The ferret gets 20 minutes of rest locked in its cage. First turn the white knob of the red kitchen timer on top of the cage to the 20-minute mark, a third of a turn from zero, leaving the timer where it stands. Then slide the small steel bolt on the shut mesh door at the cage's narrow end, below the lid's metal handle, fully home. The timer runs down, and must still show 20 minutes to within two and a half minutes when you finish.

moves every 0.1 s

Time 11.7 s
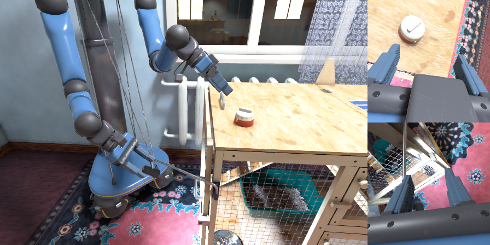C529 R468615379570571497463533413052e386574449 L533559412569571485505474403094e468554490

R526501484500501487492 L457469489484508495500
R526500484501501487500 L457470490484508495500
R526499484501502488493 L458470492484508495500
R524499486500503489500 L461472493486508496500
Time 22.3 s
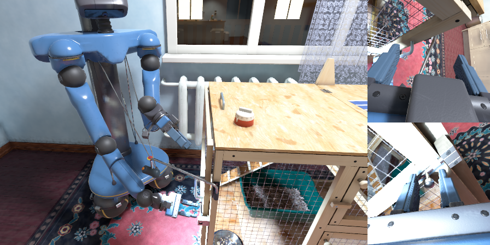C529 R512692396596526492480548414034e402644450 L500610405568547444480438424094e454638497

R485501501500500500526
R473504503 L500501499
R463510507500500500536
R463519511
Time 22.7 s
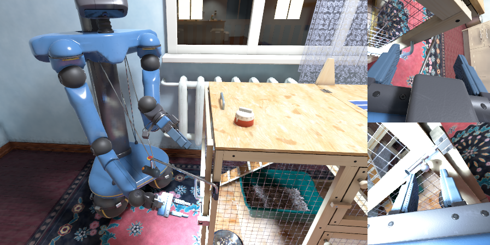C529 R503693398596526492480548414038e392651456 L500611405568547444480439424094e454638497

R468524512
R478521509
R487516506 L500501500
R495509503
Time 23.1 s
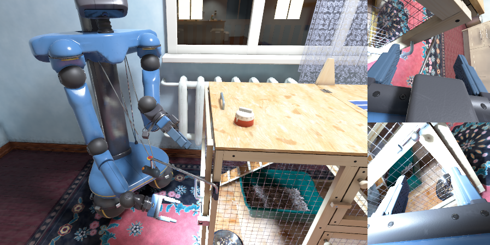C529 R490702402596526492480548414070e386654461 L500611405568547444480439424094e454638496

hold
hold
hold
hold
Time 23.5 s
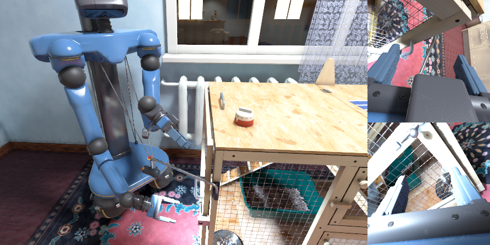C529 R490702403596526492480548414070e386654461 L500610405568547444480439424094e454638496

hold
hold
hold
hold
